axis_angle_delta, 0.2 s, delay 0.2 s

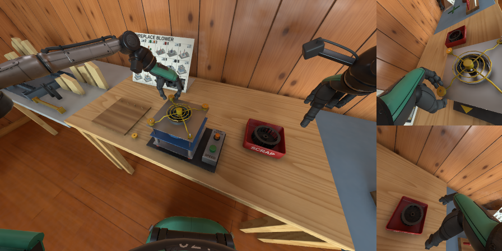R 438 -322 227, 0 0 -100, 82 -57 0, 96, tips 15 -12 123, 23 106 124, 6 106 126, -10 40 66, -22 39 60. L 575 113 165, 1 1 -100, -30 95 1, 33, tips 15 -23 125, 23 -71 125, 6 -70 125, -10 -41 64, -21 -39 58. Base. Head 4 41. Camera 143 6 480, 65 5 -75, 7 -100 -1

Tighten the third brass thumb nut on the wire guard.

right position: 0.0 0.0 0.0; thumb: 0.0 0.0 0.0; index: 0.0 0.0 0.0; middle: 0.0 0.1 0.0; ring: 0.0 0.0 0.0; little: 0.0 0.0 0.0
left position: -0.1 -0.2 0.2; rotation: -0.03 -0.01 1.00 39.6; gripper: 3.3; thumb: 0.0 0.0 0.0; index: 0.0 0.0 0.0; ring: 0.0 0.0 0.2; little: 0.0 0.0 0.2
base: 0.0 0.0 0.0
